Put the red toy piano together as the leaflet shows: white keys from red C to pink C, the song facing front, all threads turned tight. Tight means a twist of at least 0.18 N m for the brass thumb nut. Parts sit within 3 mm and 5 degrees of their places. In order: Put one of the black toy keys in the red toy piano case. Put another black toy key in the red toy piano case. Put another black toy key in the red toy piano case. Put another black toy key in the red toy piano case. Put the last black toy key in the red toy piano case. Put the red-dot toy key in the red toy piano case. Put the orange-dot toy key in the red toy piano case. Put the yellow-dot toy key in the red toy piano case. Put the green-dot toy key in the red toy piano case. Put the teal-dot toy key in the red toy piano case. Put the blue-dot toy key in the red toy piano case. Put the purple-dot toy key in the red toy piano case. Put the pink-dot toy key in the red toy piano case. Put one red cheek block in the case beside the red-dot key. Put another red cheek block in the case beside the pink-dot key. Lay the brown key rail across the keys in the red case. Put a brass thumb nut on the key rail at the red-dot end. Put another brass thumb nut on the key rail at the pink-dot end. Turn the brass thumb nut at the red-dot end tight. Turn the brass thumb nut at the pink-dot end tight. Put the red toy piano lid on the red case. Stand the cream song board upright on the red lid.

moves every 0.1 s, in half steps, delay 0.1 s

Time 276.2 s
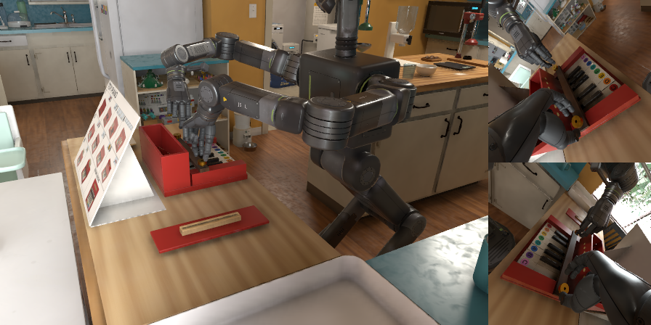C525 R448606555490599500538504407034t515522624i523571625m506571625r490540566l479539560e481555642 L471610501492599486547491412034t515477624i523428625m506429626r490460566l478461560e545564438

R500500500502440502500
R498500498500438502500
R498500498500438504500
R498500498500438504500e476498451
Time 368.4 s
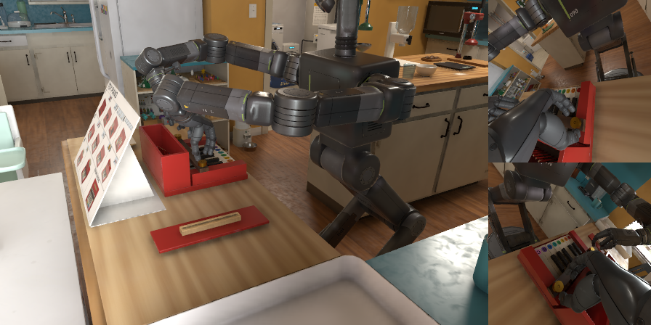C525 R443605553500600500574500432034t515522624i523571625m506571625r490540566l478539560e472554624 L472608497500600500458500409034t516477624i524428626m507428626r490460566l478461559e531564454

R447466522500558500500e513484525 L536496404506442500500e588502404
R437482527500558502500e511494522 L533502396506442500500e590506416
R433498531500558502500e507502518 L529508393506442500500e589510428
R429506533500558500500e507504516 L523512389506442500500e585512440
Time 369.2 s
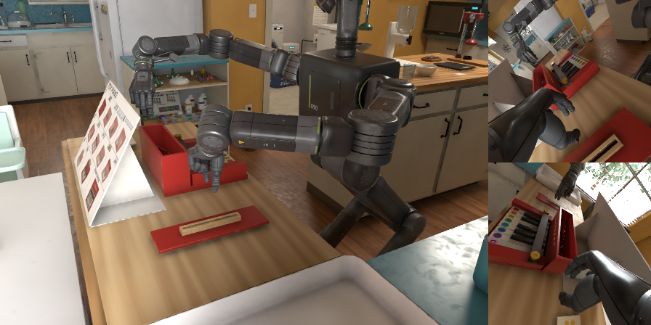C525 R417601564500600500503500400034t515522624i523571625m506571625r490540566l478539560e476552632 L482612457497600507534508406034t516477624i524428626m507428626r490460566l478461559e565567424

R432528537500558502500e498508502 L499548440
R432532537500560502500e496506498 L499538470
R436534537500558500500e500504496 L500520490498500500500
R440532537500558502500e496502492
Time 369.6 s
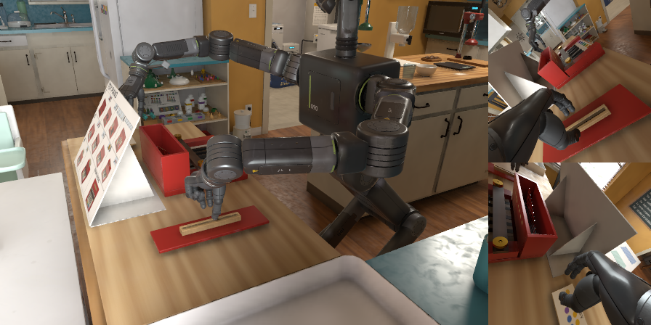C525 R403607572500600500462500408034t515522624i523571625m506571625r490540566l478539560e476553633 L482621443496600508546509412034t516477624i524428626m507428626r490460566l478461559e568572423

R444534537500558502500
R450538534500558502500
R453540530500558502500e490516490
R463540524500550502500e491522488
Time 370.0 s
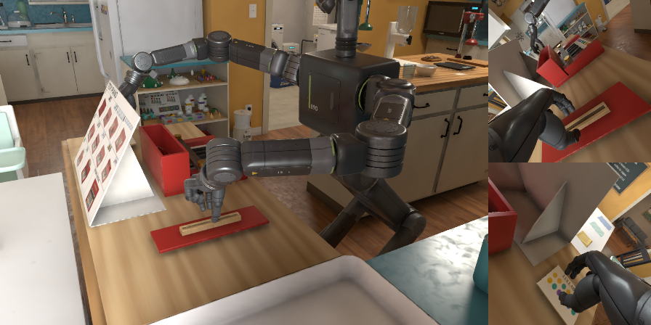C525 R390614579500600500428500430034t515522624i523571625m506571625r490540566l478539560e475554632 L482622442496600507546509412034t516477624i524428626m507428626r490460566l478461559e568572423

R475536517500538500500e493520488
R488524511500524500500e494510490
R498510504e498506496
hold
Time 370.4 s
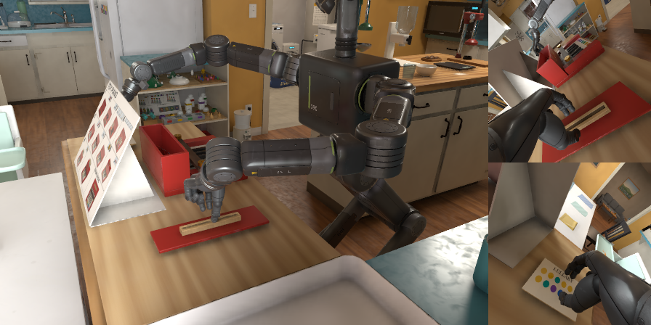C525 R384622583500600500412500453034t515522624i523571625m506571625r490540566l478539560e474558630 L481621442496600507546509412034t516477624i524428626m507428626r490460566l478461559e568572423

hold
hold
L504512502
L504526504
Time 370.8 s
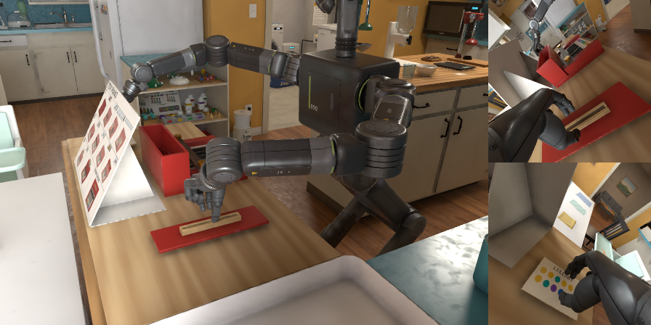C525 R384623583500600500411500454034t515522624i523571625m506571625r490540566l478539560e474558630 L482622442496600507546509412034t516477624i524428626m507428626r490460566l478461559e568572423

L504534502
L502530500500502500500
L502518500
hold
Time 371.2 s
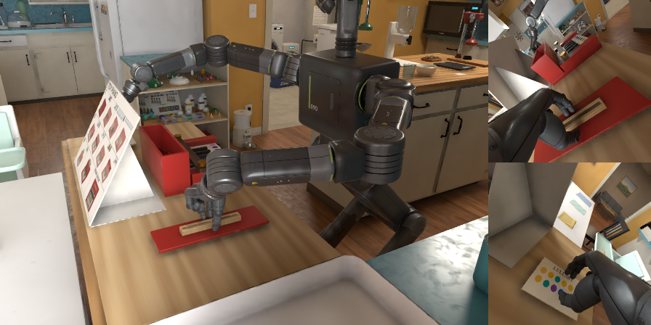C525 R384623583500600500411500454034t515522624i523571625m506571625r490540566l478539560e474558630 L482628443496600508545509411034t516477624i524428626m507428626r490460566l478461559e568575423

hold
Lt499501501i497507500m497507500
Lt500494500i497508500m497511500
Lt501481500i498508501m498511500
Lt501480499i499509499m500509499
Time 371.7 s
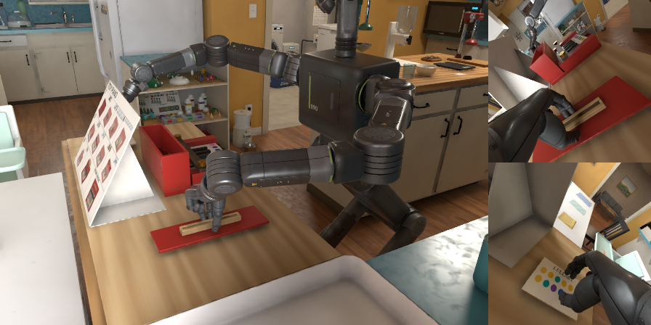C525 R384623583500600500411500454034t515522624i523571625m506571625r490540566l478539560e474558630 L482628443496600507545508411028t515477625i522434626m504434626r490460566l478461559e568575423

Lt502479498i500509500m501512498
Lt502473493i500511499m501514497
Lt503469490i500511498
Lt501474491m500513495
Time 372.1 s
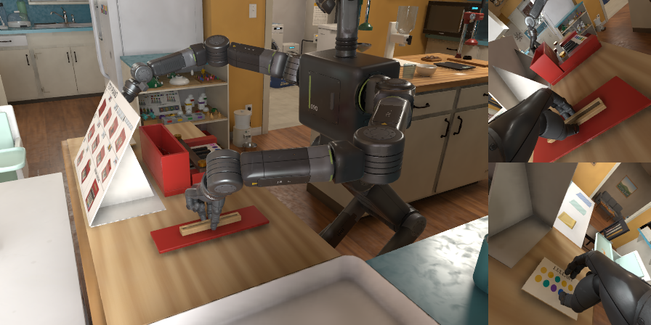C525 R384623583500600500411500454034t515522624i523571625m506571625r490540566l478539560e474558630 L482628443496600507545508411017t516468627i522436628m504437628r490460566l478461559e568575423

Lt499479493
Lt498484494
hold
hold
hold
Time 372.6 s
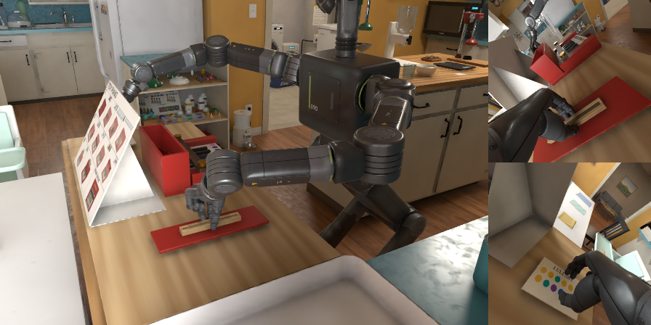C525 R384623584500600500411500454034t515522624i523571625m506571625r490540566l478539560e474558630 L482628443496600508545509411017t515469626i522437628m503438628r490460566l478461559e568575423

R502496498t500494500i500506500m501507500 L500478500
Rt500489500i500512500m501512500 L498450502500498500500
Rt500484500i500516500m500516500 L487416517500492500500e496458502
Rt500482500i500517500m500517500 L477398531500482500500e492448502
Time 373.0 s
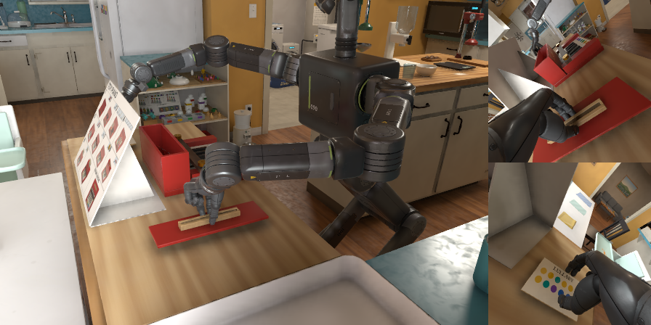C525 R384623583500600500411500454050t515514624i523580625m507580625r490540566l478539560e474558630 L481623443496600508546509412017t515470626i522438628m503438628r490460566l478461559e568574423

Rt500482500i500515500m500518500 L462398552500468500500e488446507
Rt500485499i500515500m500515500 L451412566500454500500e488446509
Rt500491499 L444426579500446502500
Rm500504500 L444440585500442502500
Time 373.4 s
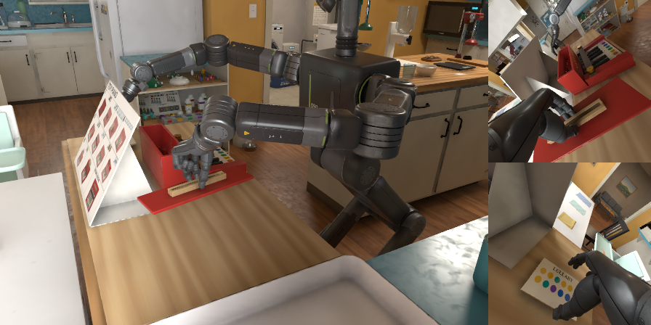C525 R384622583500600500411500454093t515493624i523602625m506601625r490540566l478539560e474557630 L472604454494600506567508426017t514470626i522438628m503438628r490460566l478461559e566563424

L442448593502442502500
L442456599502442500500e452420546
L445464601500442500500
L445466603500440502500
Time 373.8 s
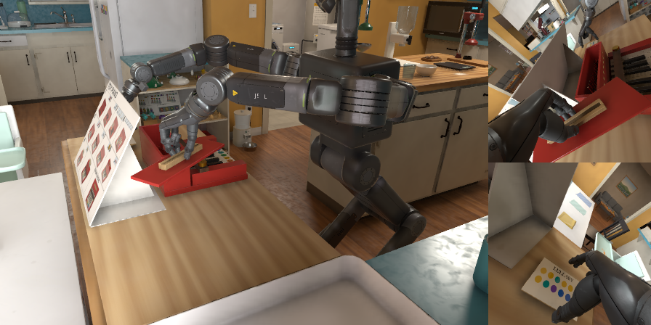C525 R384623583500600500411500454096t515491624i523603625m506603625r490540566l478539560e474558630 L460595473493600504590508458017t514470626i522438628m503438628r490460566l478461559e559550430

L447470605500440502500
L449476606500440502500
L451482604500440500500e426442628
L453488606500438500500
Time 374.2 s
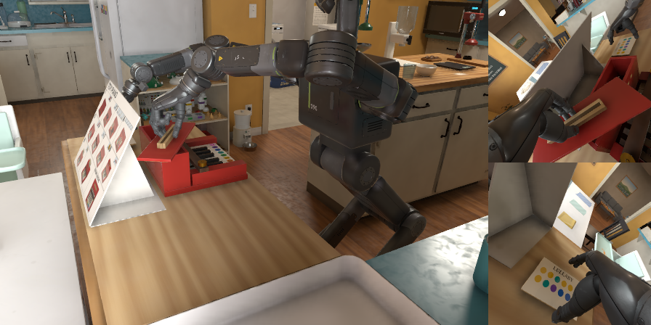C525 R384623584500600500411500454096t515491624i523603625m506603625r490540566l478539560e474558630 L449590494492600499600508497017t514470626i522438628m503438628r490460566l478461559e546534448

L457494602500438502500e428490637
L464506594500442502500e431530619
L477516565502456502500e446546583
L490524537502470500500e462548550
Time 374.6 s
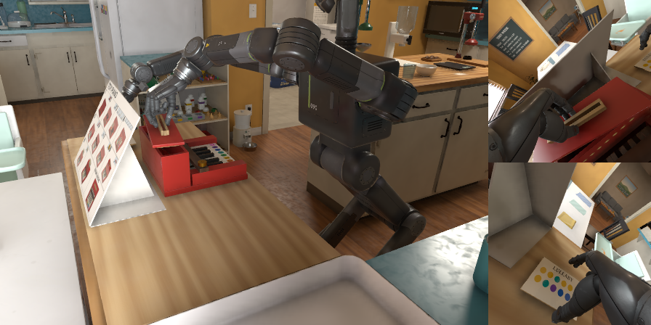C525 R384623584500600500411500454096t515491624i523603625m506603625r490540566l478539560e474558630 L440590514492600496593509537017t514470626i522438628m503438628r490460566l478461559e531531474

L499514512
hold
L504496500500500502500
hold
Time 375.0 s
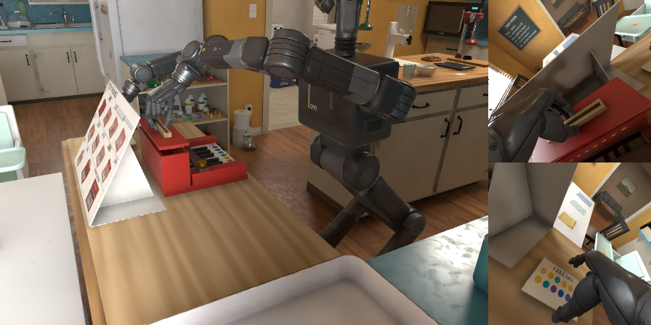C525 R384623583500600500411500454096t515491624i523603625m506603625r490540566l478539560e474558630 L439593517493600496589508545017t514470626i522438628m503438628r490460566l478461559e527537480

hold
hold
hold
hold
hold
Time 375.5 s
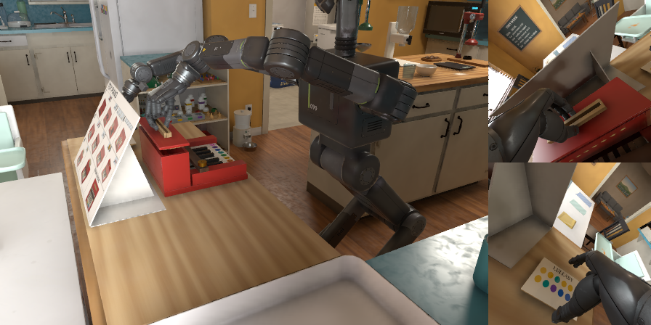C525 R384623583500600500411500454096t515491624i523603625m506603625r490540566l478539560e474558630 L438593517492600496589509545017t514470626i522438628m503438628r490460566l478461559e527537480

L504498498
L504500498502498500500e494516496
L504502498e494522492
L504502498502500500500e492522494
L504504498e494520494
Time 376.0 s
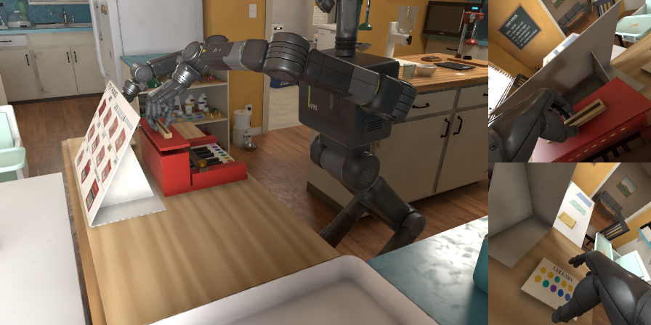C525 R384623583500600500411500454096t515491624i523603625m506603625r490540566l478539560e474558630 L439594517493600497588508546017t514470626i522438628m503438628r490460566l478461559e526539479

L504504498e494518496
L504504498e494514500
L502504500e492518502
L502504500e494518500
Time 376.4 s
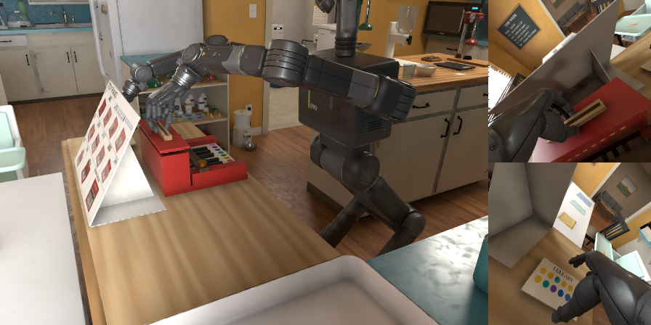C525 R384623583500600500411500454096t515491624i523603625m506603625r490540566l478539560e474558630 L439595517493600497589508546017t514470626i522438628m503438628r490460566l478461559e525542477

L504504498e494518498
L504502498e496518496
L504504500e494518500
L504504500e492520502
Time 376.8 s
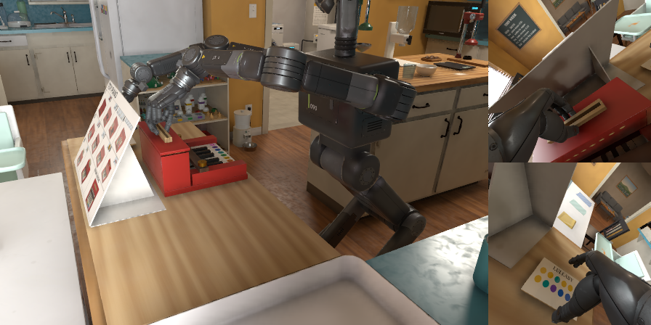C525 R384623583500600500411500454096t515491624i523603625m506603625r490540566l478539560e474557630 L439597517493600497589508546017t514470626i522438628m503438628r490460566l478461559e525545476

L504504500e494518500
Le496512502
hold
hold
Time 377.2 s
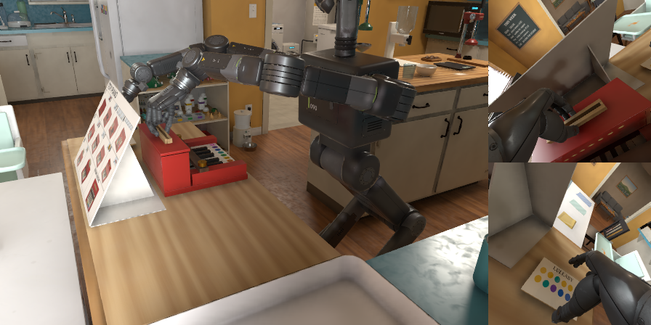C525 R384623584500600500411500454096t515491624i523603625m506603625r490540566l478539560e474558630 L439598517493600497589508546017t514470626i522438628m503438628r490460566l478461559e524548476

hold
hold
Lt499496499i500505499m500506498
Lt501500500i500501500m500501500
